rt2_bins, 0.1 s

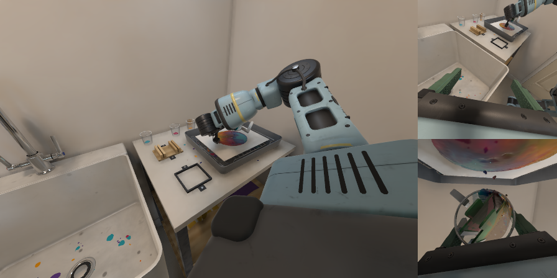R 407 -673 138, -20 -96 -17, 96 -16 -23, 88. L 448 86 165, 14 -86 -50, -99 -17 1, 110. Base. Head -58 32. Camera 186 -76 405, 46 -72 -52, -84 -54 0

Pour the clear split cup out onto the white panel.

0 128 128 128 128 128 128 66 128 128 128 128 128 128 0 128 128 128 128 128
